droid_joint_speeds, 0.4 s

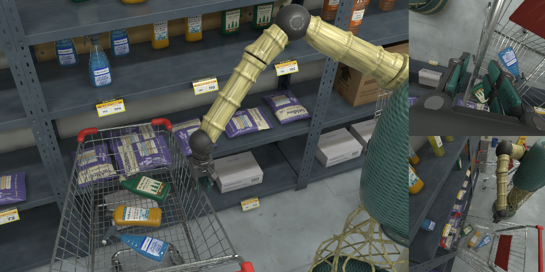R joints 117 -10 40 87 134 45 -68, 707 206 393, 0 0 -100, 73 68 0, 36. Torso joints 741. Camera 270 1186 1677, 29 -66 -69, -91 -41 1

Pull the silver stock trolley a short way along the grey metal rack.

[-0.05, -0.03, -0.04, -0.02, -0.04, -0.04, 0.01, 0.68, 0.000]
